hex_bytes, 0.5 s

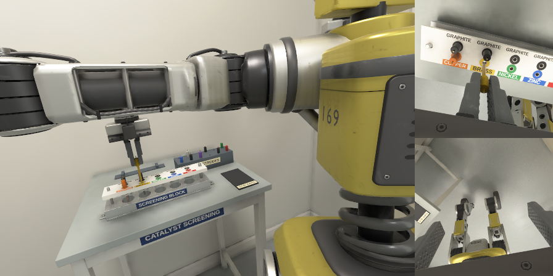R 434 -23 638, 0 100 0, 99 0 -17, 110. L -233 192 513, 0 100 0, 92 0 38, 11. Base. Camera 346, -3 27 96, 99 11 0

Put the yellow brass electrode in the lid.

8008008008008008000008017FF8B1800800800EDE800800800
